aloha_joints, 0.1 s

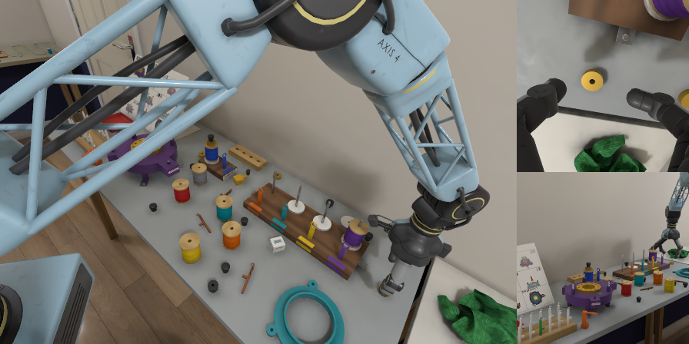R joints 78 52 -11 84 13 44 -49, 138 -768 72, 1 -1 -100, 72 -69 1, 68, tips 0 -55 176, 30 125 157, 0 36 164, -30 124 157. Torso joints 513. Base. Camera -113 -321 645, 75 -22 -63, -22 -97 8
[1.354, 0.909, -0.185, 1.471, 0.225, 0.775, -0.863, 0.45, 0.000, -0.055, 0.176, 0.030, 0.125, 0.157, 0.000, 0.036, 0.164, -0.030, 0.124, 0.157, 0.513, 0.000, 0.000, 0.000]

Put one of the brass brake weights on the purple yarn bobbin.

[1.363, 0.928, -0.196, 1.463, 0.243, 0.766, -0.829, 0.37, 0.000, -0.045, 0.171, 0.030, 0.125, 0.157, 0.000, 0.032, 0.160, -0.030, 0.124, 0.158, 0.513, 0.000, 0.000, 0.000]
